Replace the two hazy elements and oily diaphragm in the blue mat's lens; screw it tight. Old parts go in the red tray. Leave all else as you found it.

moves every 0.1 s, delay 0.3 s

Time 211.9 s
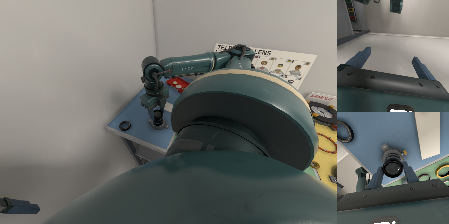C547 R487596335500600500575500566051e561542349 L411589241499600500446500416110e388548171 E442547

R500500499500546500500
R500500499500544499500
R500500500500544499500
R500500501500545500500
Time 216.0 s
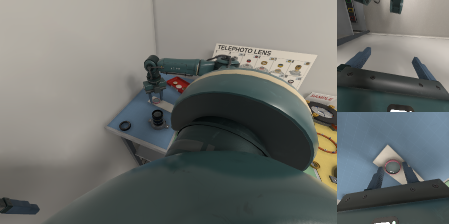C547 R482609375500600500592500539050e554551351 L411589241499600500446500416110e388548171 E442547

R500500500500500500460
R500500500500500500490
R500498500500500500490
R500493498500497500490
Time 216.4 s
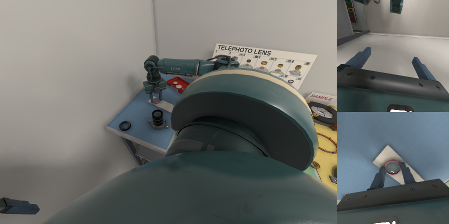C547 R482609375500600500592500539040e554551351 L411589241499600500446500416110e388548171 E442547

R502483488500484500500
R503474476500471500500
R505468466500464500500
R505467459499463500500
R506468456499463499500
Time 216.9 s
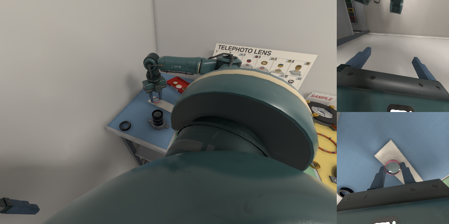C547 R483604371500600500585500553040e555550351 L411589241499600500446500416110e388548171 E442547

R506470454499463499500
R507475451499462500500
R507482452499463500500
R505498462499463499500
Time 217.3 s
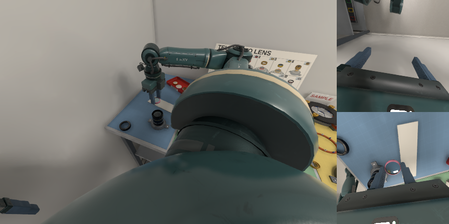C547 R485590354500600501544499590040e560542350 L411589241499600500446500416110e388548171 E442547

R502512476499465499500
R501512489499478500500
R500505497499492500500
hold
